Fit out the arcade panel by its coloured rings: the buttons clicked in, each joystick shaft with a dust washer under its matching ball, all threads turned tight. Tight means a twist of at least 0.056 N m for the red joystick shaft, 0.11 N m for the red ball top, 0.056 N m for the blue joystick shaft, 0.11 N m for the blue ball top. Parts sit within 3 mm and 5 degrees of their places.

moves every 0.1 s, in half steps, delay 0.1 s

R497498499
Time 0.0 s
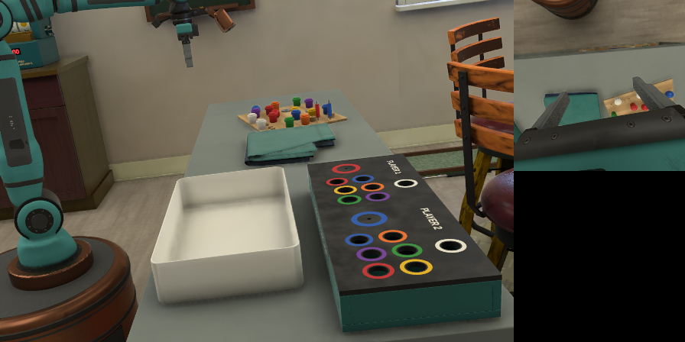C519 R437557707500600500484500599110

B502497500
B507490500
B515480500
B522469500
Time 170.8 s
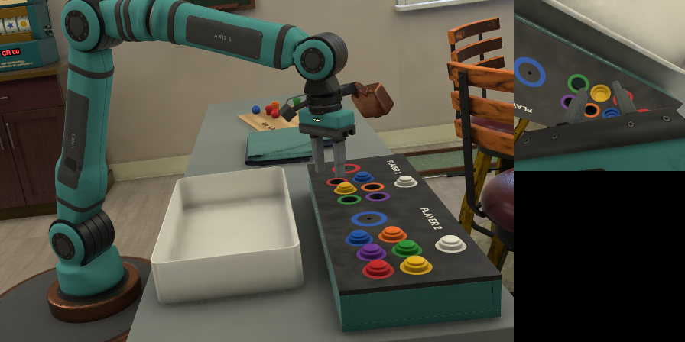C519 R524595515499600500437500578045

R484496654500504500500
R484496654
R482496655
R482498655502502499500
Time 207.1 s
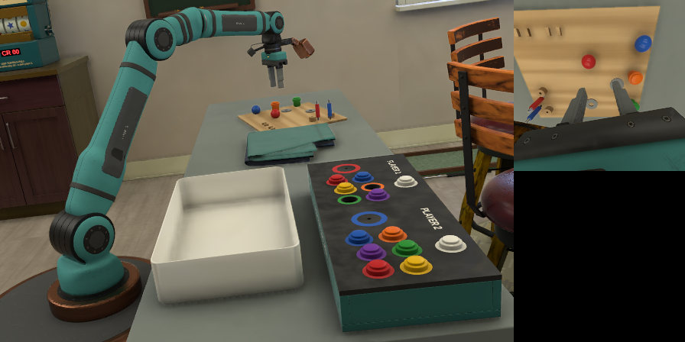C519 R506596775500600499451501587045

R482570605
R487578568
R491564534
R496538512
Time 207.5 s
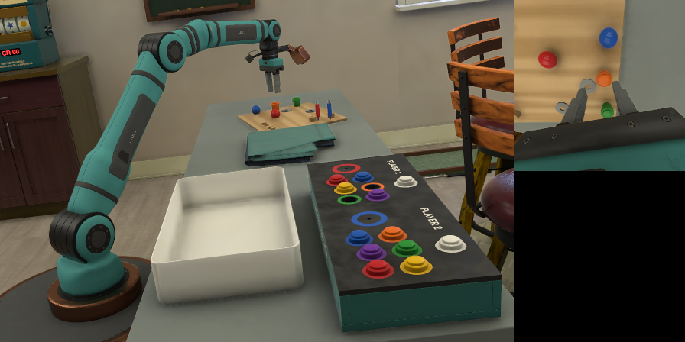C519 R503603792500600499451501587045

hold
hold
hold
hold
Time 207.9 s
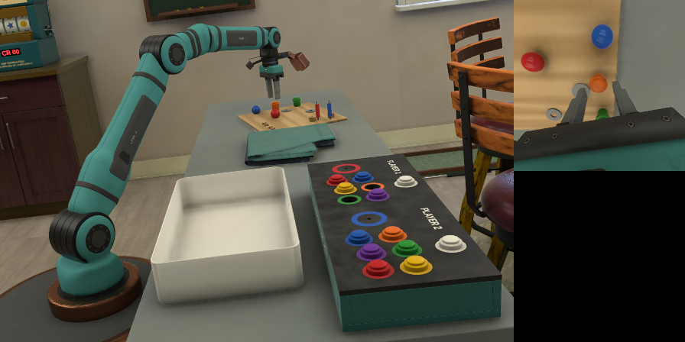C519 R503610795500600499451500587045

hold
hold
R499496496
R500496493
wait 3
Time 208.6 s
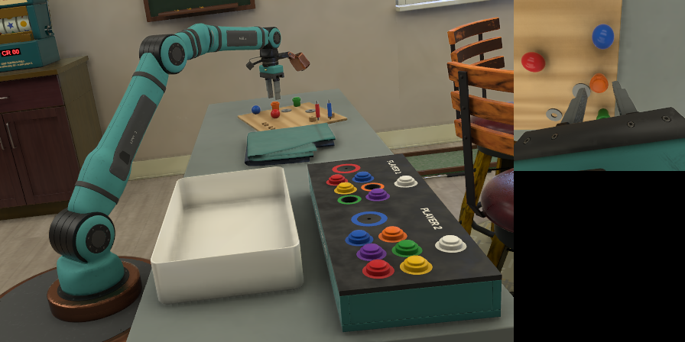C519 R503610794500600500451500587045

hold
R499510498
R499524498
R499532498
R499530498
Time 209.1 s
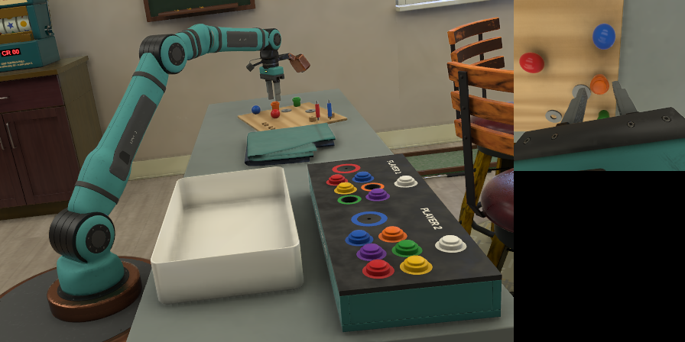C519 R503612794500600500451500587045

R498518497
R498510497
hold
hold
